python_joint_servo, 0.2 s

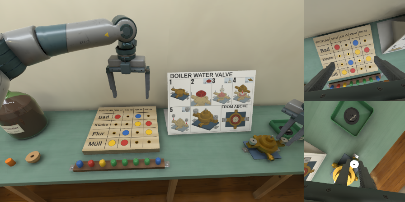R joints 107 76 -112 102 -87 84 84, 521 -535 73, 0 0 -100, -86 -51 0, 26. L joints 104 27 -91 93 -78 94 -114, 625 114 208, 0 0 -100, 0 -100 0, 128. Torso joints 587. Base. Camera 141 2 564, 78 4 -62, 4 -100 0
right.servo_j([1.861, 1.324, -1.948, 1.782, -1.521, 1.462, 1.472])
right.gripper.move(0.026)
left.servo_j([1.812, 0.478, -1.593, 1.620, -1.353, 1.649, -1.993])
left.gripper.move(0.128)
torso.move(0.587)
base.move(0.000, 0.000, 0.000)

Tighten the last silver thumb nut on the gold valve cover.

right.servo_j([1.844, 1.323, -1.926, 1.780, -1.528, 1.471, 2.102])
right.gripper.move(0.018)
